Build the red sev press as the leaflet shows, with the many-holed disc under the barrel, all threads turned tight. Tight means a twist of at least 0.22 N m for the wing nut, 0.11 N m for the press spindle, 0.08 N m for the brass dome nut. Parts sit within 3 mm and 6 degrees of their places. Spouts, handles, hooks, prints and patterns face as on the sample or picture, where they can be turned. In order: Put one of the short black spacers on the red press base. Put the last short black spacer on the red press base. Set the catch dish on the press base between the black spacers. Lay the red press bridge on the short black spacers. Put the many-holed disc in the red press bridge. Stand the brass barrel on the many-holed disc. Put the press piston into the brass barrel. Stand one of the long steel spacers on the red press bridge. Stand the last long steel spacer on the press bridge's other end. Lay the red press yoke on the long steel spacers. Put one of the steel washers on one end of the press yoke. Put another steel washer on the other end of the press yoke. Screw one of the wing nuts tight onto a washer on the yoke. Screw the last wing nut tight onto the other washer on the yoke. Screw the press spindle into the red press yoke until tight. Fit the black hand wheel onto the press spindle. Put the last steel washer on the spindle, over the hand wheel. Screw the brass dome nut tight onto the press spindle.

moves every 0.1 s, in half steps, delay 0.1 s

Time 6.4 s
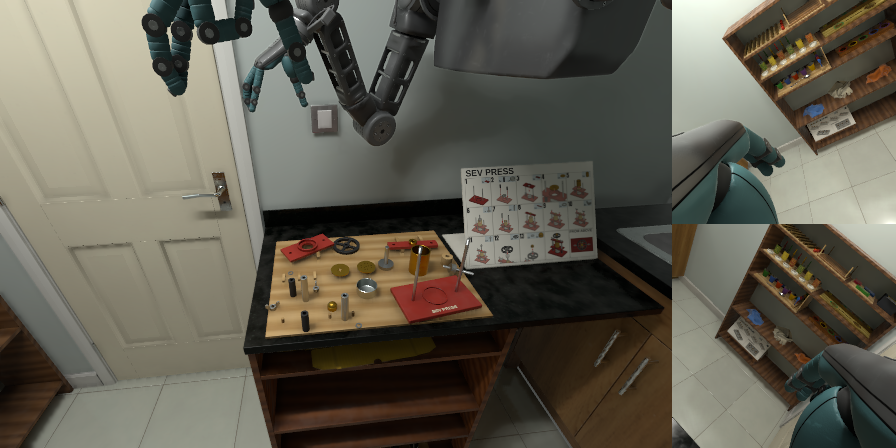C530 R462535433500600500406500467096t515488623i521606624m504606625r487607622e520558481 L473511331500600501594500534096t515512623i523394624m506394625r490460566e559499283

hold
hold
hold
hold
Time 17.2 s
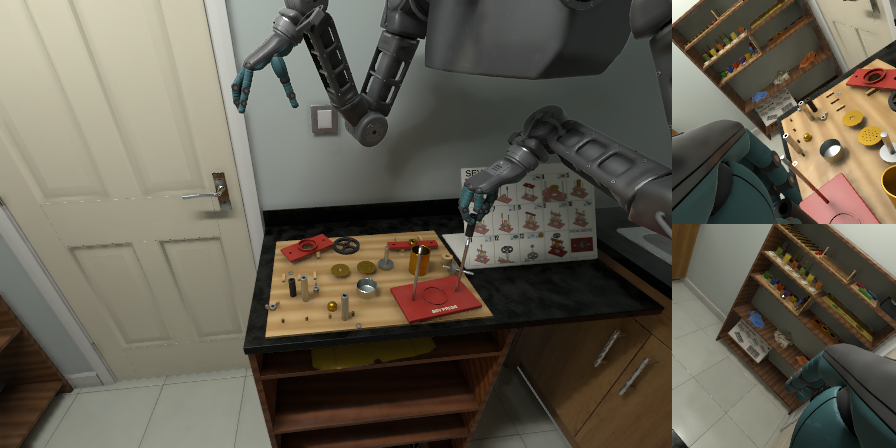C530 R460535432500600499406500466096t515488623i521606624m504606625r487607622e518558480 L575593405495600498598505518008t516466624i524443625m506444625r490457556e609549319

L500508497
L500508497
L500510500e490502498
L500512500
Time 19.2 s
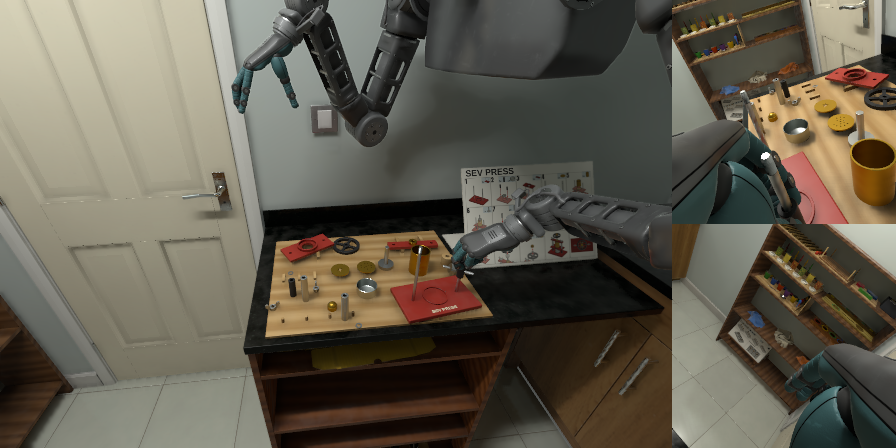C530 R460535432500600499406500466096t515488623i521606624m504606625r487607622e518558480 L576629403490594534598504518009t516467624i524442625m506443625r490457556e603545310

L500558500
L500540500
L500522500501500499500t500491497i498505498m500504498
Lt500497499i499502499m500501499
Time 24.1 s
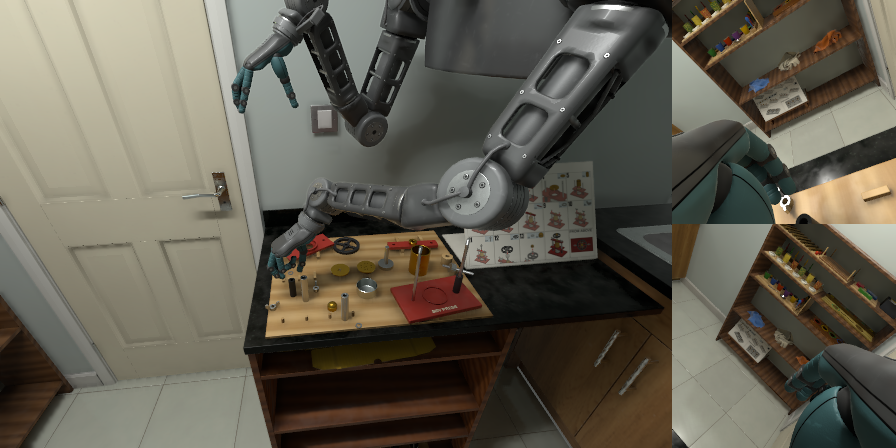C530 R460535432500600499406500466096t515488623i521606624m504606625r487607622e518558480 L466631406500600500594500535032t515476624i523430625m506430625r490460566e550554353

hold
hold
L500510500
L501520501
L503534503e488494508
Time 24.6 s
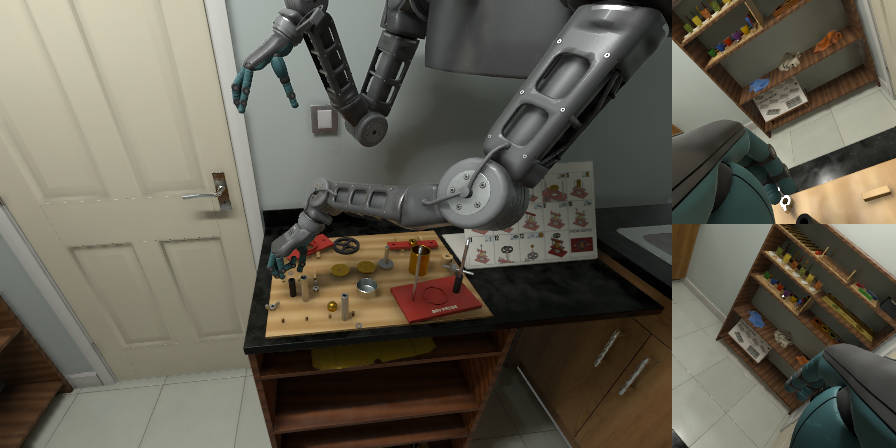C530 R460535432500600499406500466096t515488623i521606624m504606625r487607622e518558480 L466633406500600500594500535032t515476624i523430625m506430625r490460566e550554354

L503540503t500494500i500506500m500505500e480490507
L499534501t500488500i500512500m500511500e480488507
L499520501i500512500m500511500e486492505
L500510500t501499500i500501500m500501500e493496501
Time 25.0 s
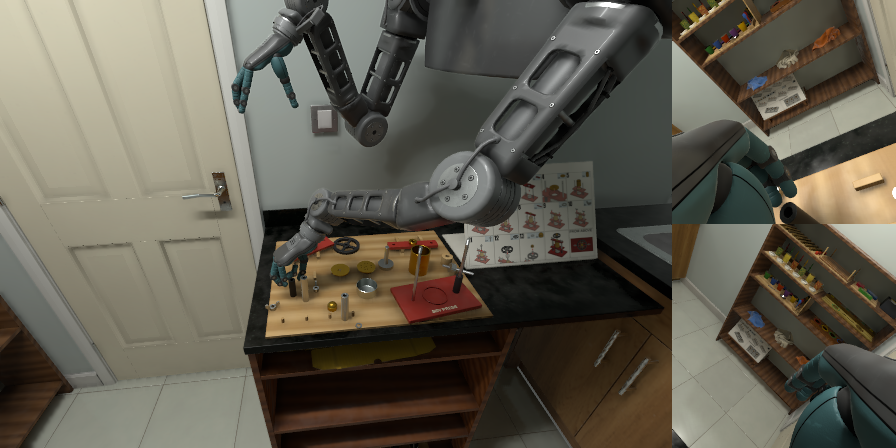C530 R460535432500600500406500466096t515488623i521606624m504606625r487607622e518558480 L466640407500600500594500535016t515469624i524438626m506437625r490460566e546552355

Lt501495499i500502499m500501499r500500499e497498500
Lt501490497i499504498m500503498r500500497
Lt501488496i499507498m500506498
Lt500494498i499504499m500504499r500500497
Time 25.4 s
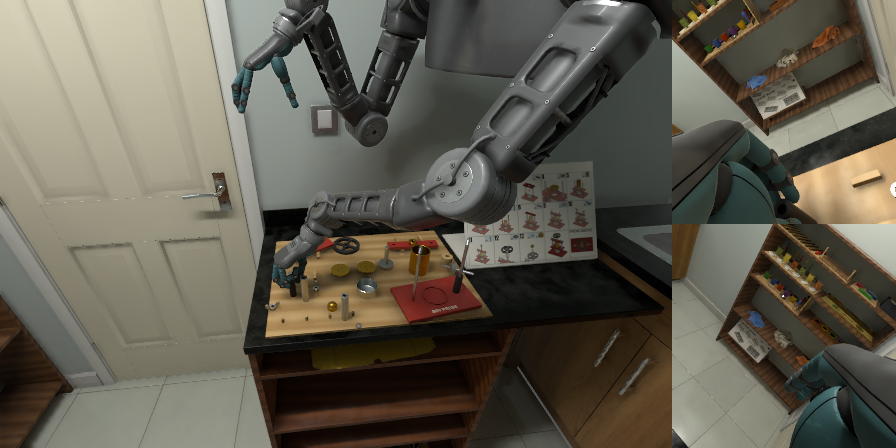C530 R460535432500600499406500466096t515488623i521606624m504606625r487607622e518558480 L466640407500600500594500535010t515465624i524440625m506439625r490460564e546552355

Lr500500497
L500498500
L500488500r500500497
L500476500t500493498m500504498e495496480
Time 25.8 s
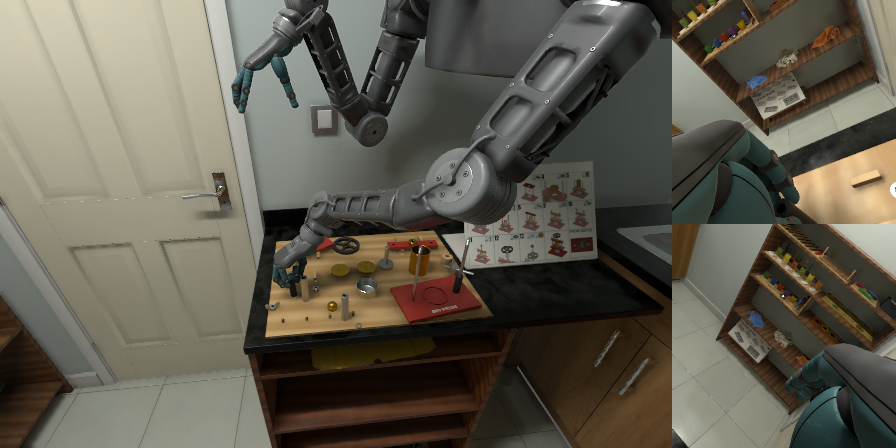C530 R460535432500600499406500466096t515488623i521606624m504606625r487607622e518558480 L466640407500600500594500535010t515465623i523440625m506439625r490460561e546552355

L501448499501502501500r500499497e495494464
L504424499500504500500i500504498e500494452
L517408498500508500500r500499498e506496444
L530410497500514500500t500491497i499505498m500505498r500499499e512496435
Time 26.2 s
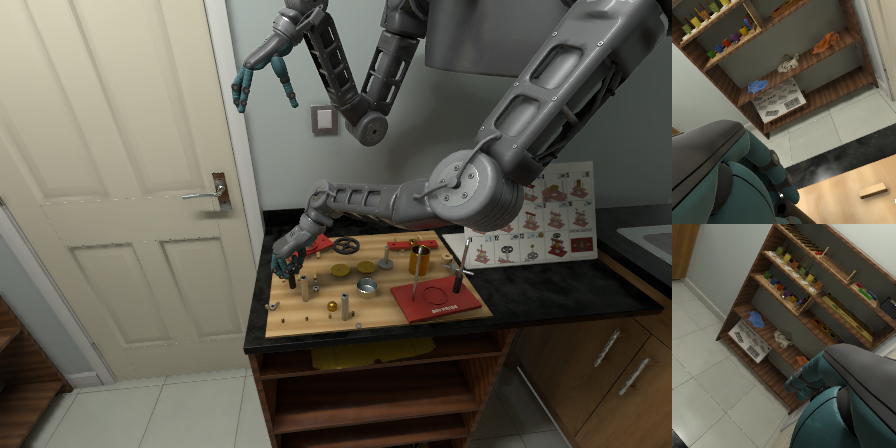C530 R460535432500600499406500466096t515488623i521606624m504606625r487607622e518558480 L466628407499600500594501533010t515465623i524441625m506440624r490459557e546551346

L554424492499528501500t500490497r500499499e523494420
L576442488499540501500i499504499r500499499e533492411
L596458487500548500500r500499499e540486404
L601464487500550500500i499505499e542478406
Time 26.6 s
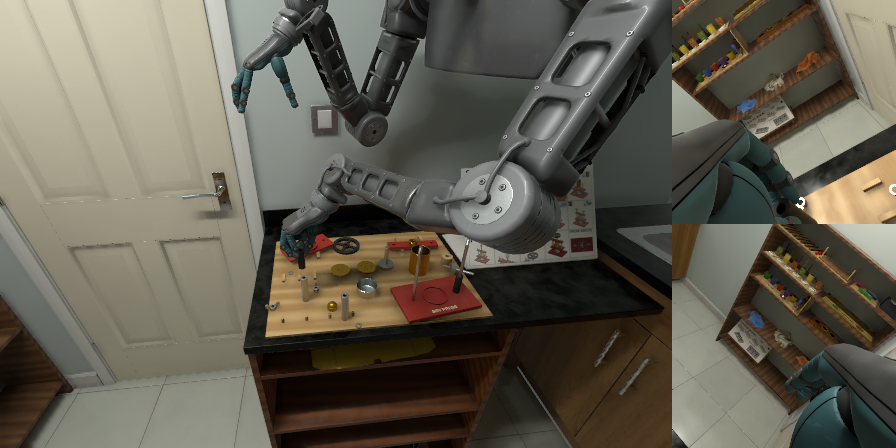C530 R460535432500600499406500466096t515488623i521606624m504606625r487607622e518558480 L479614405498600500599502513009t515465623i524441625m506440624r490457556e552549328

L603466488500552500500e540472410
L603466488500552500500e537466416
L603466486500552500500e535460420
L603466486500552500500e534456424
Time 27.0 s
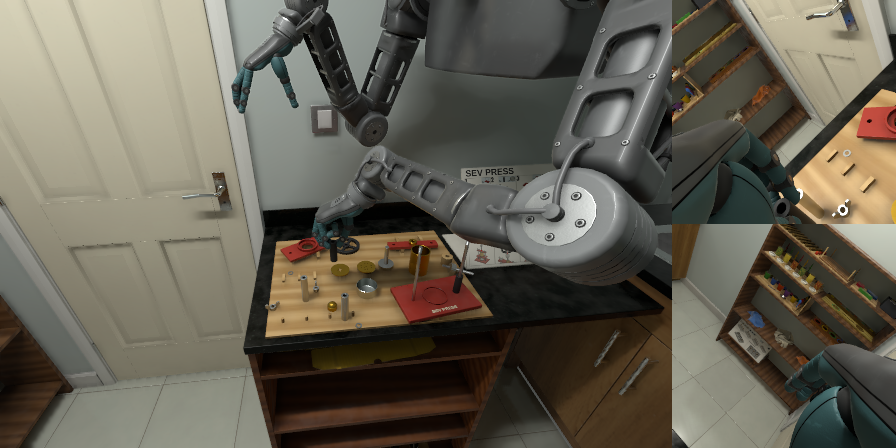C530 R460535432500600499406500466096t515488623i521606624m504606625r487607622e518558480 L500607402498600500597502477009t515465623i524441625m506440624r490457555e560542311

L601466487500552500500e533452430
L601466487500554500500e530450435
L601466487501554499500e529446439
L601468487501552499500e528446445
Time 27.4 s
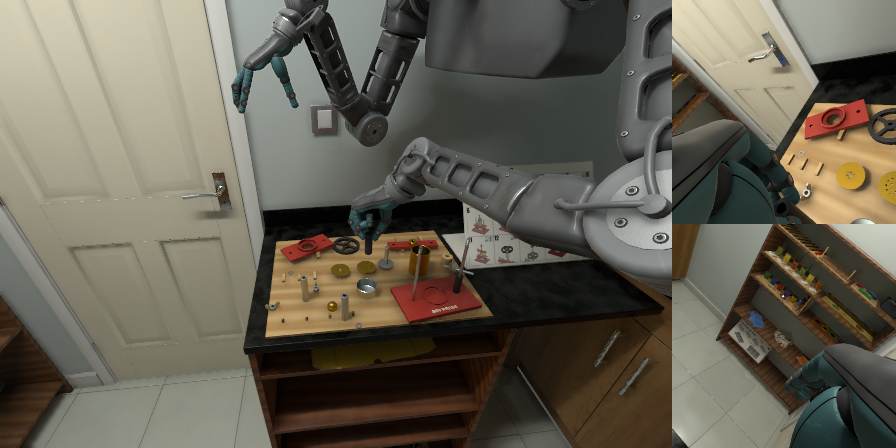C530 R460535432500600499406500466096t515488623i521606624m504606625r487607622e518558480 L521600399498600501582502443009t515465623i524441625m506440624r490457555e566533297

L600468488500550500500e527446452
L594474488500548500500
L574482490500538497500
L548490494500526497500
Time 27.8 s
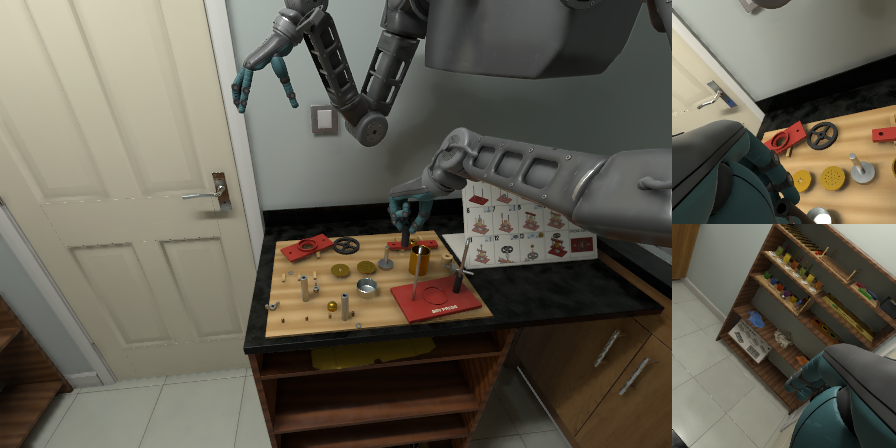C530 R460535432500600499406500466096t515488623i521606624m504606625r487607622e518558480 L541594397498600502558502418009t515465623i524441625m506440624r490457555e572523288

L523496498
L507500499500504500500
hold
hold
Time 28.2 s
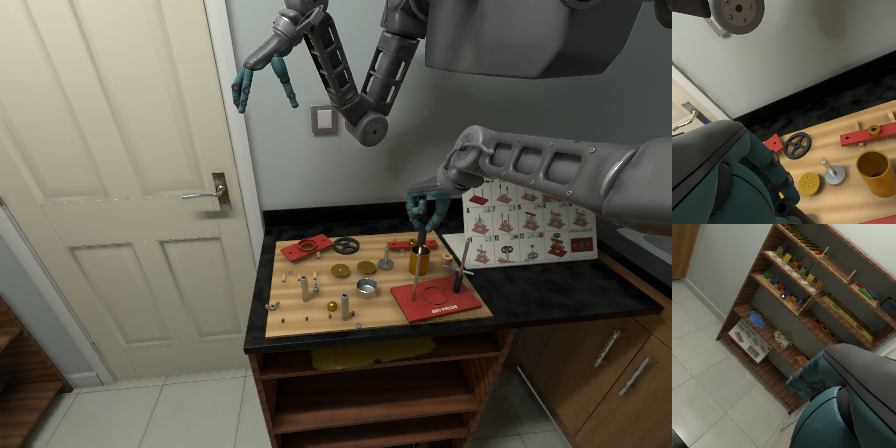C530 R460535432500600499406500466096t515488623i521606624m504606625r487607622e518558480 L545593396499600502551502414009t515465623i524441625m506440624r490457555e572521288

L500500500
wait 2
L500504500
L499506499501500499500
L499512499
L500516497501500499500
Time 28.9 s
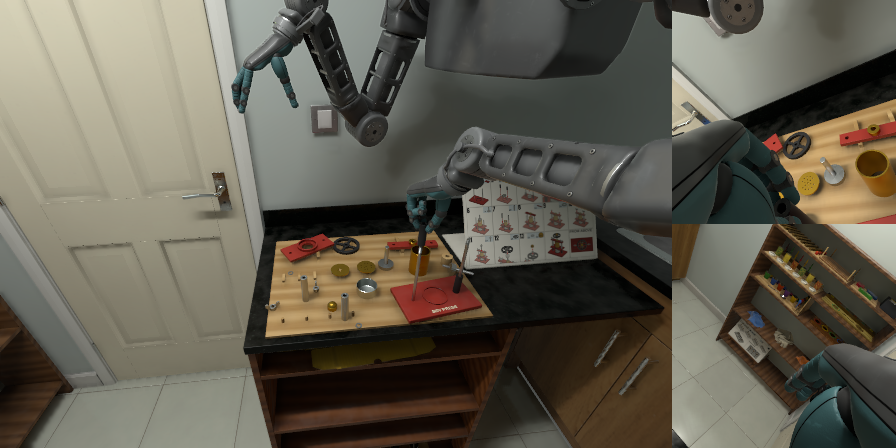C530 R460535432500600499406500466096t515488623i521606624m504606625r487607622e518558480 L545594396500600503551502414009t515465623i524441625m506440624r490457555e572521287

L501516499
L500510500
L500506500
hold
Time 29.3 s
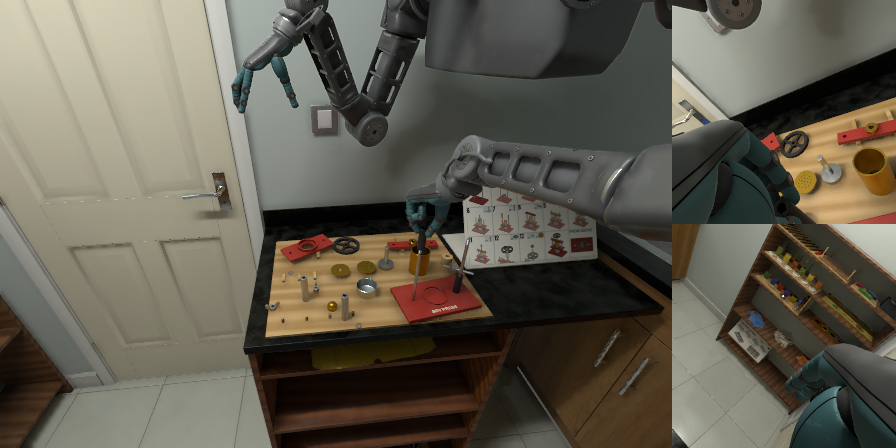C530 R460535432500600499406500466096t515488623i521606624m504606625r487607622e518558480 L545597396500600503551503414009t515465623i524441625m506440624r490457555e573522288

hold
hold
L500512500
L500526500
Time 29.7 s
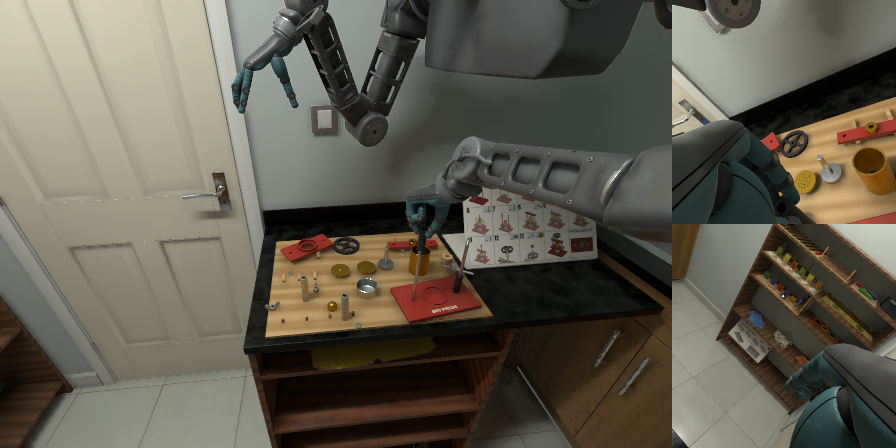C530 R460535432500600499406500466096t515488623i521606624m504606625r487607622e518558480 L546598396500600503551502414009t515465623i524441625m506440624r490457555e573522288

L497548500503500497500
L497564500506500492500
L496574498511502482500e471510513
L497574497515502475500e453502513
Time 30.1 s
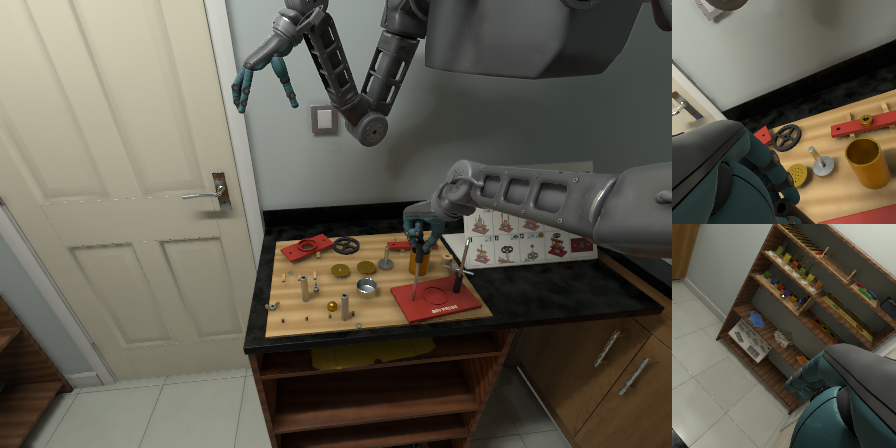C530 R460535432500600500406500466096t515488623i521606624m504606625r487607622e518558480 L546610396506600507551503414009t515465623i523441625m506440624r490457555e571525290

L495574497519502470500e434496516
L496574498520500468500e419494524
L493576498517500471500
L495576497512500478500
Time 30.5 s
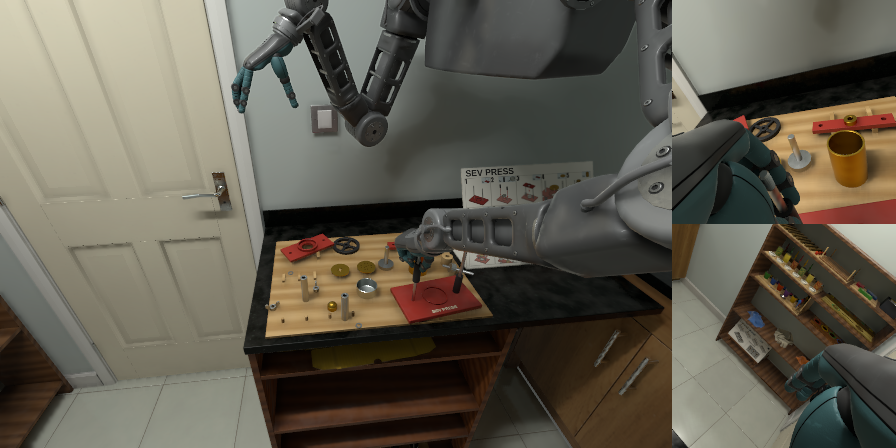C530 R460535432500600500406500466096t515488623i521606624m504606625r487607622e518558480 L545624395526595519551503414010t515465624i523441625m506439624r490457555e556524295

L496568498508500488500
L500556500503500495500
L500538500
L500522500t500493498i499503499m500504499
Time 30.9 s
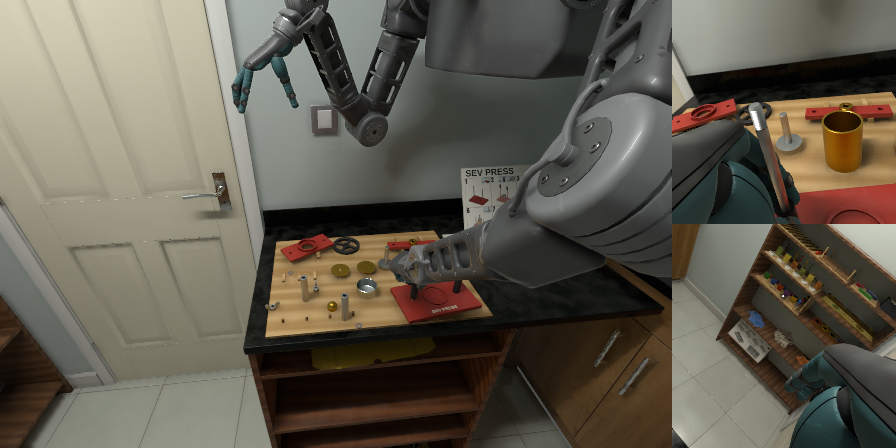C530 R460535432500600500406500466096t515488623i521606624m504606625r487607622e518558480 L544636395531592522551503414010t515465624i523441625m506440624r490457555e549528302

Lt500498500i500501500m500501500
Lt500501500i500499500m500499500
Lt500503500i500497500m500497500
L501502501t500505500i500495500m500494500
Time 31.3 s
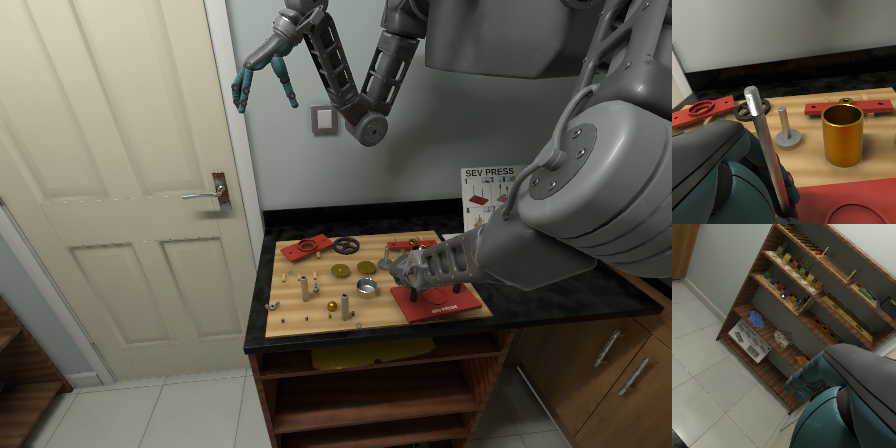C530 R460535432500600499406500466096t515488623i521606624m504606625r487607622e518558480 L544637394531592522551503414013t515467624i524439625m506438624r490457555e548528302

Lt500506500i500493500m500493501r500502504
Lm500496501r500501505
Lr500500506
Lr500501506
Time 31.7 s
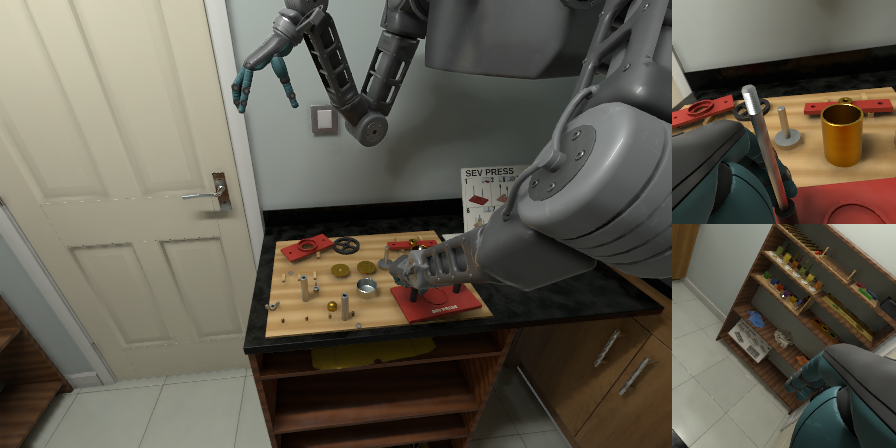C530 R460535432500600499406500466096t515488623i521606624m504606625r487607622e518558480 L544637395531592522551503414025t515473624i524433625m506432625r490458560e549529302

hold
Lr500501503
hold
Lr500500501
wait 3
Le503500497
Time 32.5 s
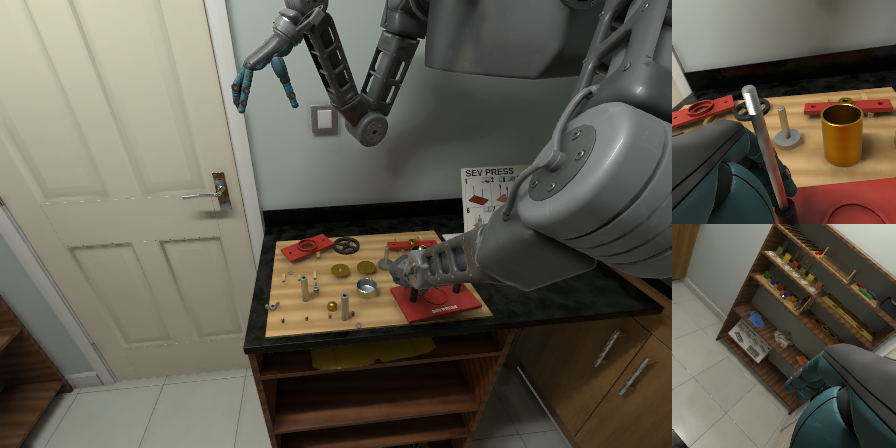C530 R460535432500600499406500466096t515488623i521606624m504606625r487607622e518558480 L544637395531592522551503414025t515473624i524432625m506432625r490459566e549529302

L501500499e506502497
L501498499501500499500e509504498
Le510504496
L500500500e513506496
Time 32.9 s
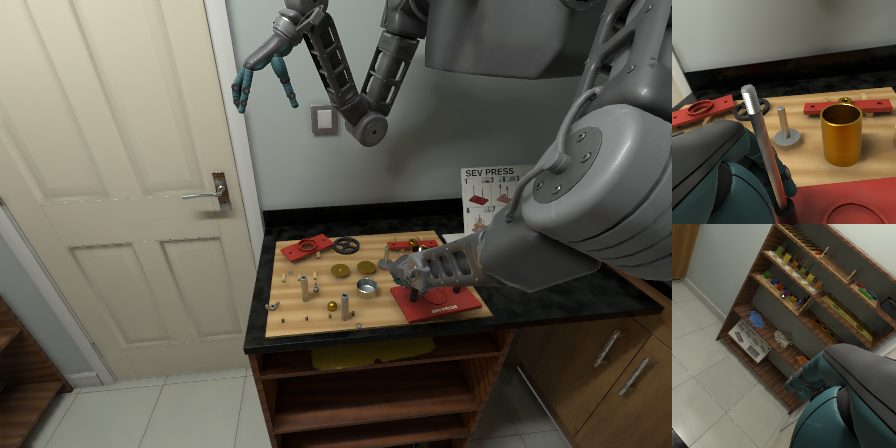C530 R460535432500600499406500466096t515488623i521606624m504606625r487607622e518558480 L544637394532592522551503414025t515473624i524432625m506432625r490459566e550529302

L500500500500502500500e520508495
Le530512495
Le544518492
L500500500e558524493
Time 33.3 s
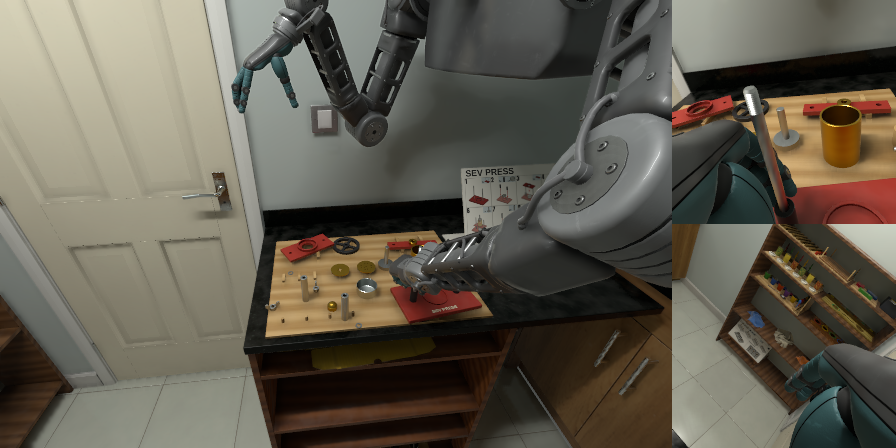C530 R460535432500600499406500466096t515488623i521606624m504606625r487607622e518558480 L544637395532592522551503414025t515473624i524432625m506432625r490459566e556531301

Le568528495
L499500499e571528498
Le571528504
L499500499e570528509
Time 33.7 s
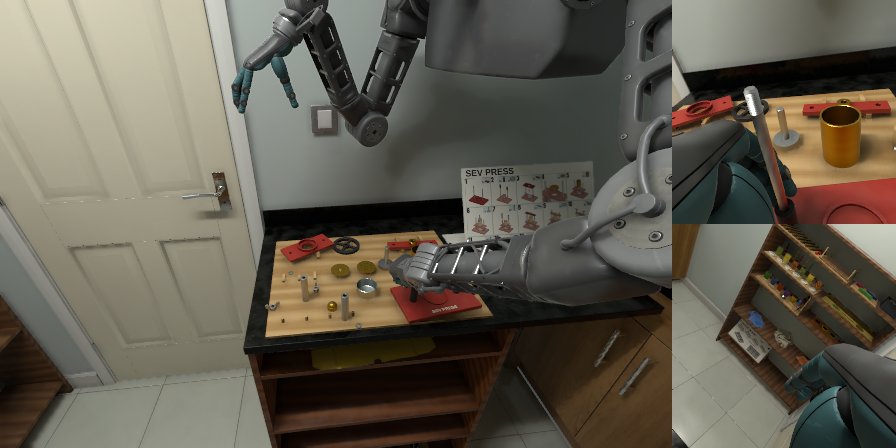C530 R460535432500600499406500466096t515488623i521606624m504606625r487607622e518558480 L544637395532592522551503414025t515473624i524432625m506433625r490459566e570537300

L500500497e569526514
L499500496e568526519
Le567526523
Le565526528
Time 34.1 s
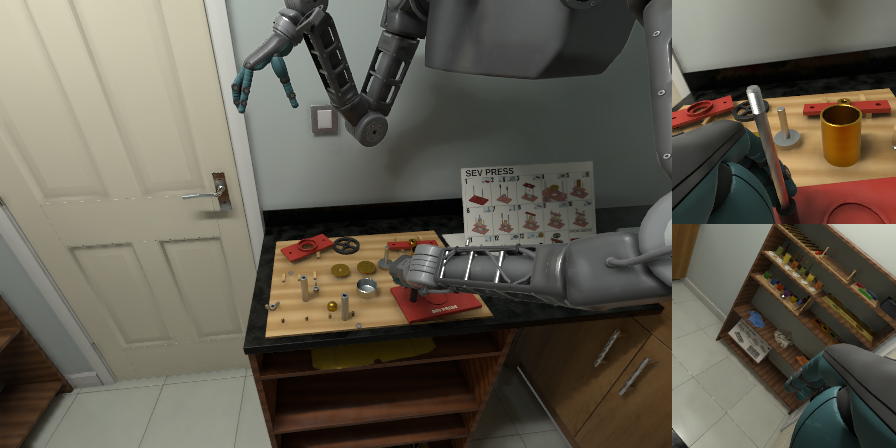C530 R460535432500600499406500466096t515488623i521606624m504606625r487607622e518558480 L544637395532592522551503414025t515473624i524432625m506433625r490459566e584542304

L499500499e563524532
L499500499e562522539
L499502499e560522543
L499502499499500501500e558522547
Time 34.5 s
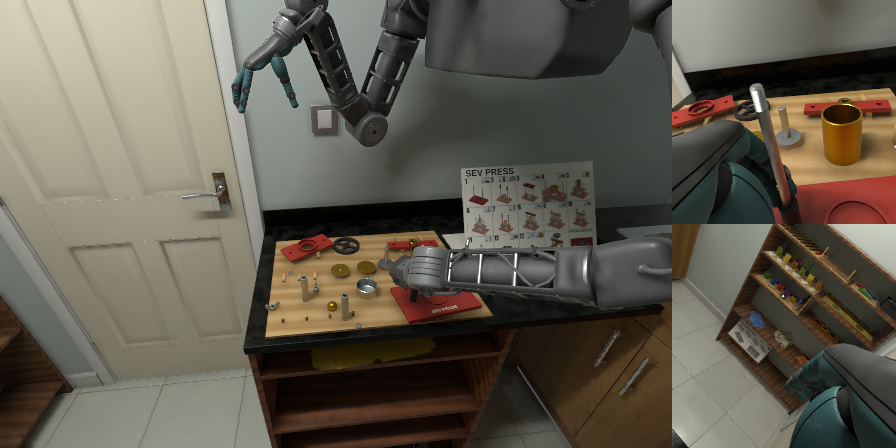C530 R460535432500600499406500466096t515488623i521606624m504606625r487607622e518558480 L544637395532592522551503414025t515473624i524432625m506433625r490459566e596547311

Le542516535
L501500499
hold
hold
